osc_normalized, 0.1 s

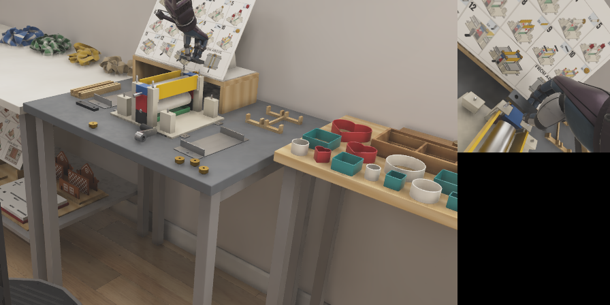R 626 -308 1002, -1 0 -100, 96 -28 -1, 15, tips 13 25 104, 19 52 105, 6 52 105, -8 34 48, -18 34 44. Base. Camera -897 -998 1415, 86 30 -40, 37 -93 8

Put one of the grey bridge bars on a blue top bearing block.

[0.005, 0.001, -0.007, 0.000, 0.000, 0.000, 0.99, 0.000, 0.000, 0.000, 0.000, 0.000, 0.000, 0.000, 0.000, 0.000, 0.000, 0.000, 0.000, 0.000, 0.000, 0.000, 0.000, 0.000, 0.000]
